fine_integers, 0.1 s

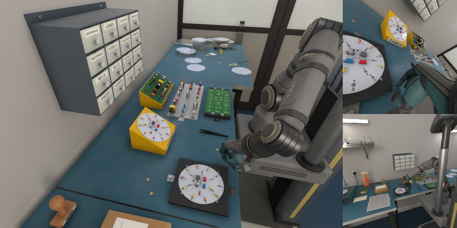R 234 282 24, 0 0 -100, 64 -77 0, 0, tips 15 28 91, 16 44 92, 6 36 59. Base. Camera 325 704 488, 18 -80 -58, -97 -22 1
23447,28193,2357,-29524,-10706,16,0,1459,2824,9074,1571,4415,9221,579,3631,5916,0,0,0

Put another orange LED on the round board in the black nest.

26014,32151,3229,-28823,-12509,13,0,1451,3046,8983,1576,4166,9091,573,3627,5944,4,2,0
